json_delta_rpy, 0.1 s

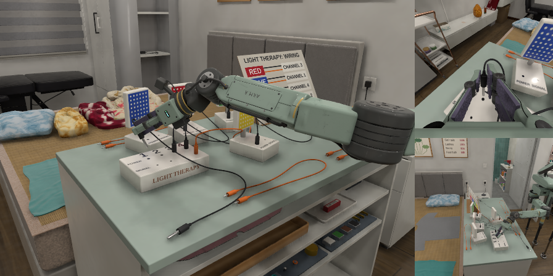R 819 537 979, 71 46 -53, 56 -83 2, 12. Base. Camera 51 897 1272, 74 -57 -36, -61 -80 1

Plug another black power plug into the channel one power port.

{"arm": {"position": {"x": -0.8, "y": -0.7, "z": -10.8}, "grip": 0.00}}
